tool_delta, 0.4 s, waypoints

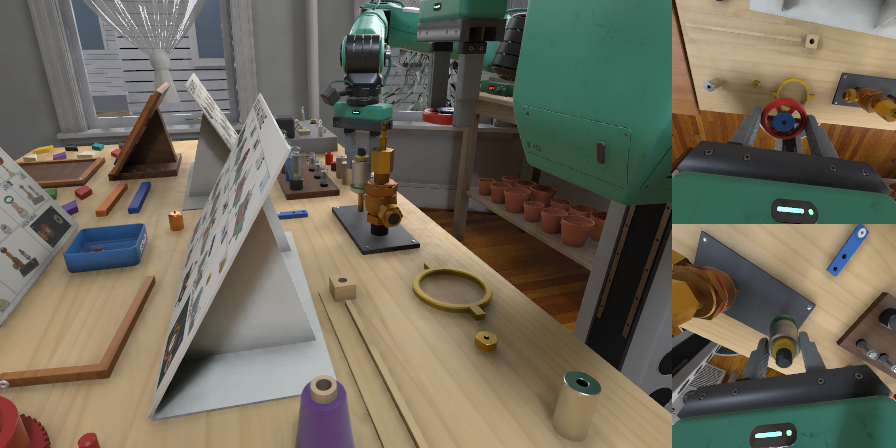R 53 230 848, 1 100 0, -83 1 56, 41. L 130 73 496, 1 100 0, -20 0 98, 59. Base. Camera 344, 0 40 92, 100 0 0

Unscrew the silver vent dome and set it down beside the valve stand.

R504501455500500498490 L500500500500500500490 B500500500
